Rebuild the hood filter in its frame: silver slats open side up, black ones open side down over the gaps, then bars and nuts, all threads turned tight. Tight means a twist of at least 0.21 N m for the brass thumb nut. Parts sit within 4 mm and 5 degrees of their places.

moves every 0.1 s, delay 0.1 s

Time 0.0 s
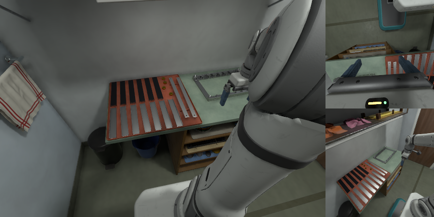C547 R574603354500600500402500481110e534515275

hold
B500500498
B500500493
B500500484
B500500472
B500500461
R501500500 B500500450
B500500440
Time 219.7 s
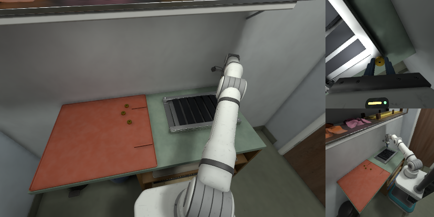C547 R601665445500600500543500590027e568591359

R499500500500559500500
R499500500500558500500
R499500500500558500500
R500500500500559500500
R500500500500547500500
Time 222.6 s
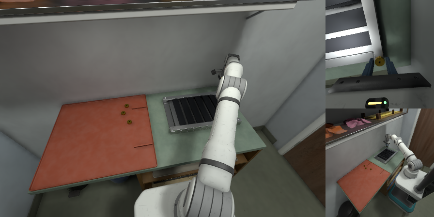C547 R601665445500600501483499599034e568590359

R500499500500440500500
R500500500500440500500
R500500500499440500500
R500500499500441500500
R500500500500441500500
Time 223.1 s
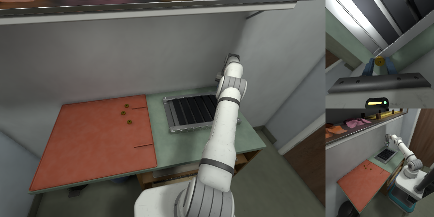C547 R601665445500600500407500536034e568591359

R500500499500440500500
R500500500500440500500
R499500500500440500500
R500499500500441500500
R500500500500440499500
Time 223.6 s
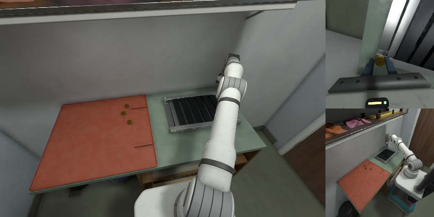C547 R601665445499600500428500431034e568591359

R500500499500440500500
R500500499500440500500
R500499500500441500500
R500500500500441500500
R500500500500453500500
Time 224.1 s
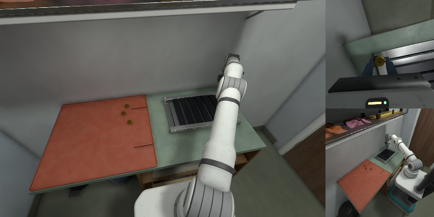C547 R601665445500600500512500401034e568591359

R500500500500474500500
hold
hold
R500500500500501500466
hold
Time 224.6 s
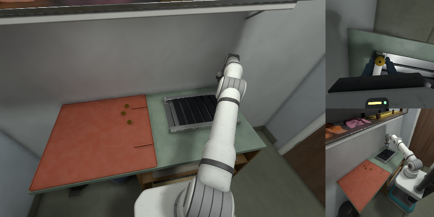C547 R601665445500600500544500410034e568592359

R500500499500500500500
hold
R500500500500512500500
R500500500500534500500
R500500500500552500500
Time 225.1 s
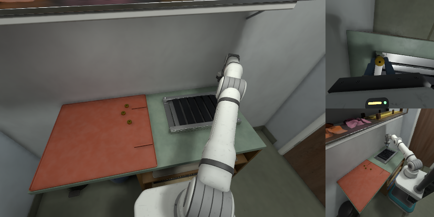C547 R601665445500600500525500403025e568592359

R500500500500559500500
R500500500500560500500
R500500500500560500500
R500500500500560500500
R500500500500559500500
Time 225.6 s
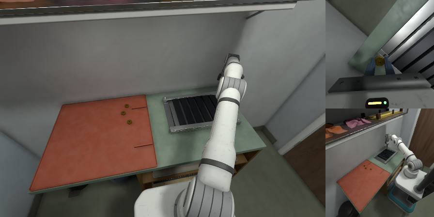C547 R601665445499600500438499422025e568592359

R500500500500559500500
R500500500500560500500
R500500500500560499500
R500500500500560499500
R500500500500560500500
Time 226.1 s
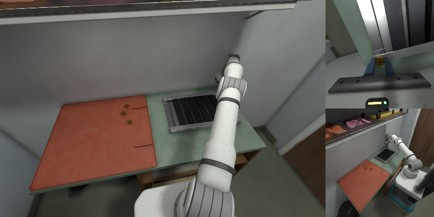C547 R601665445499600500401499513025e568591359

R500500500500560500500
R499500500500559500500
R499500500500559500500
R499500500500560500500
R499500500500560500500
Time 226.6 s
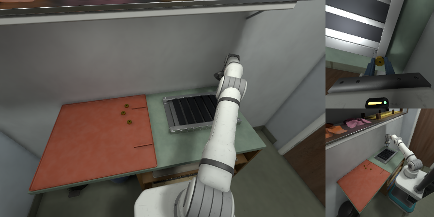C547 R601665445500600500470499595025e568591359

R499500500500560500500
R499500500500560500500
R499500500500560500500
R499500500500559500500
R499500500500559500500
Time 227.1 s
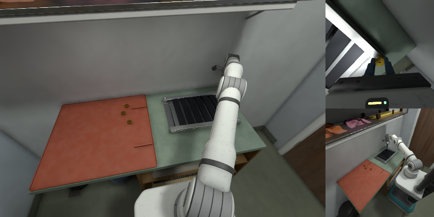C547 R601665445500600500567500575025e568591359

R499500500500560500500
R499500500500560500500
R499500500500560500500
R499500500500547500500
R500500500500526500500
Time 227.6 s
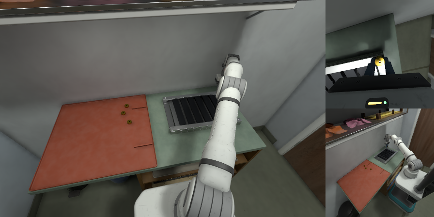C547 R601665445500600500600500492025e568591359

hold
hold
hold
R500500500500500500510
R500500500500500500509
hold
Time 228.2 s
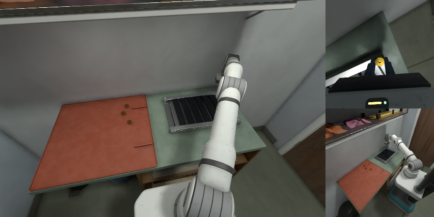C547 R601665445500600500598500479026e568591359

R500499500
R500499500500488500500
R500500500500467500500
R500500500500450500500
R500500500500444500500
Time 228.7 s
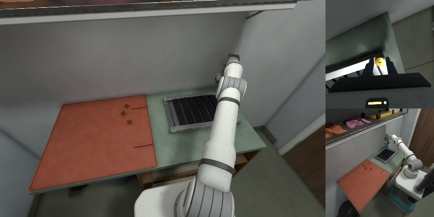C547 R601665445500600500600500498034e568591359

R500499500500444500500
R500499500500444500500
R500499500500443500500
R500500499500443500500
R500500499500443500500
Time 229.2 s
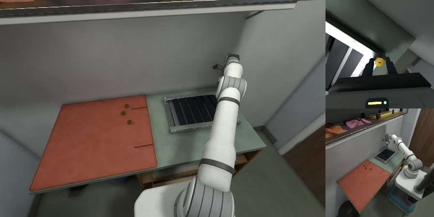C547 R601665445500600500550500587034e568591359

R500500500500443500500
R500499500500443500500
R500500500500444500500
R500499500500444500500
R500500500500443500500
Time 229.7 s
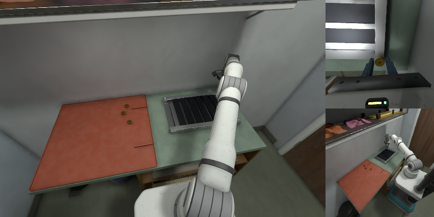C547 R601665445500600501464499593034e568590359

R500500500500443500500
R500500500500444500500
R500499500500444500500
R500500500500443500500
R500500499500443500500
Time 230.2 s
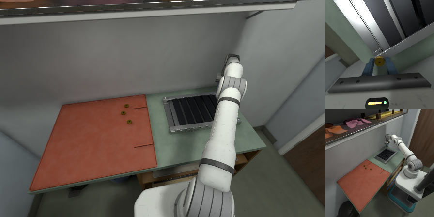C547 R601665445499600501403499523034e568591359

R500500499500443499500
R500499500500444499500
R500499500500444500500
R500500500500443500500
R500500499500443500500
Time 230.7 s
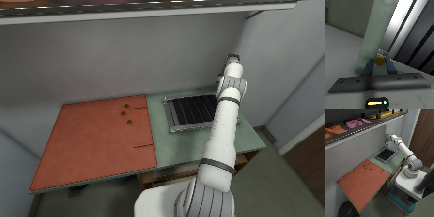C547 R601665445500600500427500432034e568591359

R500500500500455500500
R500499500500476500500
hold
hold
R500500500500500500466
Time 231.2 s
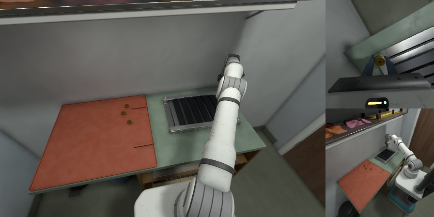C547 R601665445499600500479500402034e568591359

hold
hold
hold
hold
hold
R500500500500512500500
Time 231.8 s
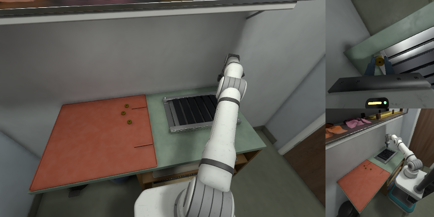C547 R601665445499600500480500402025e568591359

R500500500500533500500
R500500500500550500500
R500500500500556500500
R500500500500556500500
R500500500500556500500
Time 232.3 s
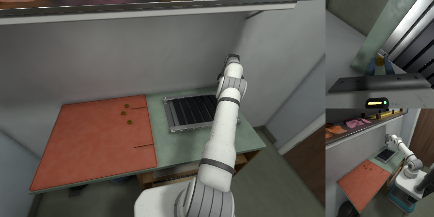C547 R601665445499600500429500429025e568591359

R500500500500557500500
R500500500500557500500
R500500500500557500500
R500500500500557500500
R500500500500557500500
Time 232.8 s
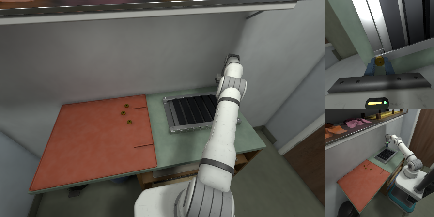C547 R601665445500600500402499519025e568591359

R499500500500556500500
R499500500500556500500
R499500500500557500500
R499500500500557500500
R499500500500557500500
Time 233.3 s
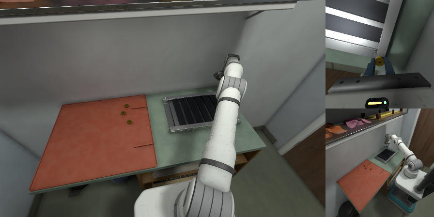C547 R601665445500600500471500596025e568591359

R499500500500557500500
R499500500500557500500
R499500500500556500500
R499500500500556500500
R499500500500557500500
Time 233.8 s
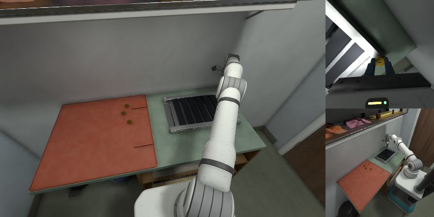C547 R601665445500600500555500583025e568591359

R499500500500557500500
R499500500500557500500
R499500500500556500500
R500500500500545500500
R500500500500524500500
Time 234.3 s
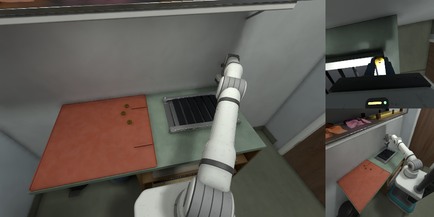C547 R601665445500600500600500500025e568591359

hold
hold
R500500500500500500510
R500500500500500500509
hold
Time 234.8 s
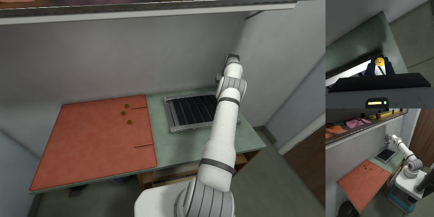C547 R601665445500600500598500479025e568591359

hold
R500499500500496500500
R500499500500478500500
R500500500500458500500
R500500500500446500500
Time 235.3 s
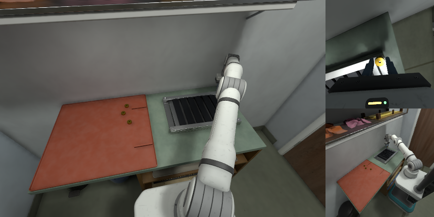C547 R601665445500600500600500498034e568592359

R500500500500444500500
R500499500500444500500
R500500499500444500500
R500500499500443500500
R500500500500443500500
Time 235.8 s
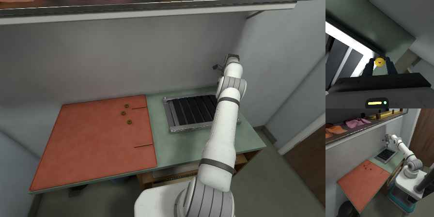C547 R601665445500600500558500581034e568591359

R500499500500443500500
R500499500500443500500
R500499500500443500500
R500499500500444500500
R500500500500444500500
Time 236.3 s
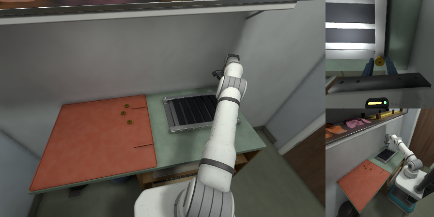C547 R601665445500600501464499593034e568591359

R500500500500444500500
R500500500500443500500
R500500500500443500500
R500500499500443500500
R500499499500444500500
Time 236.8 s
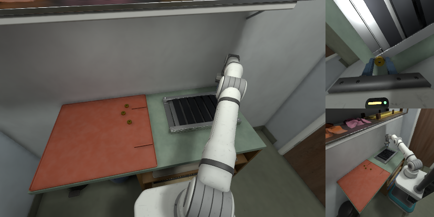C547 R601665445499600501403499522034e568591359

R500499500500444500500
R500499500500443500500
R500500500500443499500
R500500499500443499500
R500500500500443500500
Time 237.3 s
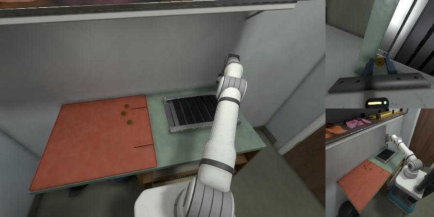C547 R601665445500600500427500431034e568591359

R500500500500447500500
R500500500500466500500
R499499500500486500500
R500499500500497500500
R500500500500500500466
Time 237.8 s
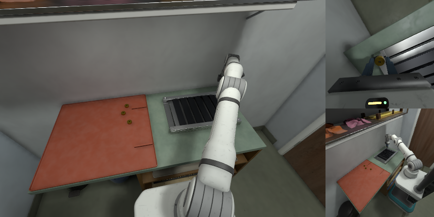C547 R601665445499600500479500402034e568591359

hold
hold
hold
hold
hold
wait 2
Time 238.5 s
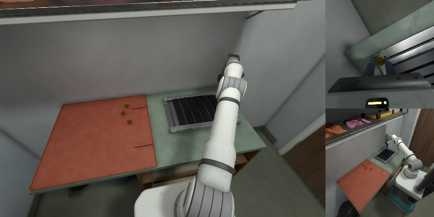C547 R601665445499600500479500402026e568591359

R500500500500503500500
R500500500500521500500
R500500500500542500500
R500500500500554500500
R500500500500557500500
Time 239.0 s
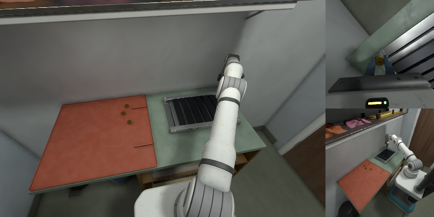C547 R601665445500600500445500417025e568591359

R500500499500557500500
R500500499500557500500
R500500499500556500500
R500500499500556500500
R500500499500557500500
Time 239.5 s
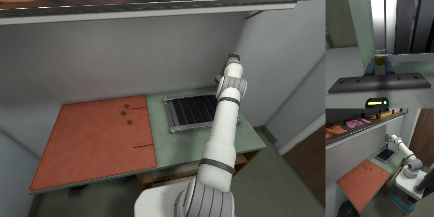C547 R601665445500600500401500490025e568591359

R500500499500557500500
R499500499500557500500
R499500499500557500500
R499500499500557500500
R499500499500556500500
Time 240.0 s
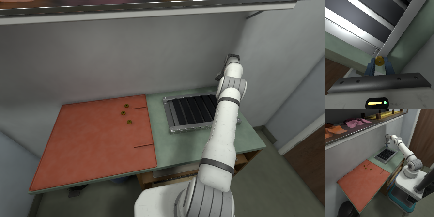C547 R601665445500600500436500577025e568591359

R499500500500556500500
R499500500500557500500
R499500500500557500500
R499500500500557500500
R499500500500557500500
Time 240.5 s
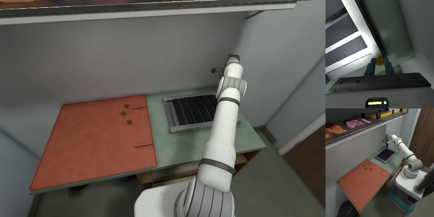C547 R601665445500600500538500593025e568591359

R499500500500557500500
R499500500500556500500
R499500500500556500500
R499500501500557500500
R499500501500554500500
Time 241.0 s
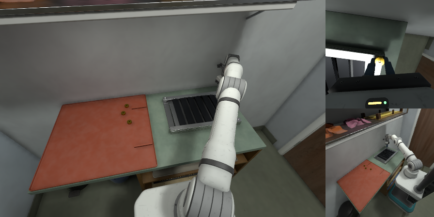C547 R601665445500600500595500530025e568591359

R500500501500535500500
hold
R500500501500503500500
hold
hold
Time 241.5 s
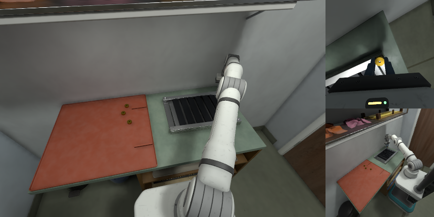C547 R601665445500600500598500479025e568591359

R500500501500499500500
hold
hold
R500500501500499500510
R500500501500499500509
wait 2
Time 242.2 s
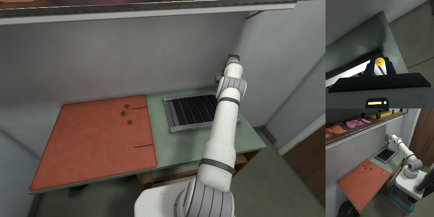C547 R601665445500600500598500479034e568592359

R500500499500488500500
R500500499500467500500
R500500500500451500500
R500499500500445500500
R500500500500444500500
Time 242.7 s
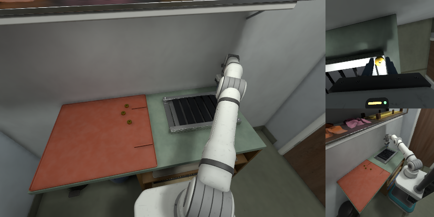C547 R601665445500600500599500517034e568592359

R500499500500443500500
R500500500500443500500
R500500500500443500500
R500500499500443500500
R500499499500443500500
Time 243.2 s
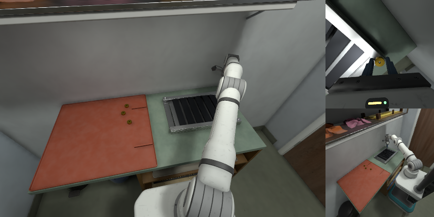C547 R601666445500600500541500591034e568591359

R500499500500444500500
R500499500500444500500
R500500500500443500500
R500500500500443500500
R500500500500443500500
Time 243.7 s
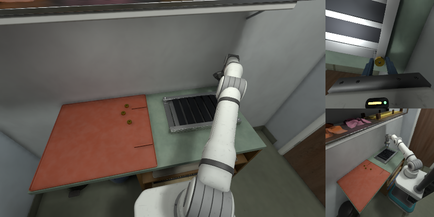C547 R601665445500600500447500585034e568591359

R500499500500444500500
R500499500500444500500
R500499500500443500500
R500500499500443500500
R500500499500443500500
